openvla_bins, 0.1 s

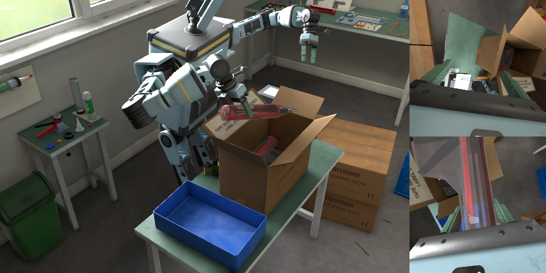R 135 -84 1437, 44 72 53, 65 15 -74, 66. L 513 -378 1961, -1 99 12, -59 9 -81, 110. Base. Camera 1293, -3 -82 -57

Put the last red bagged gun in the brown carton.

142 120 138 124 120 127 132 128 128 128 128 128 128 255 128 128 128
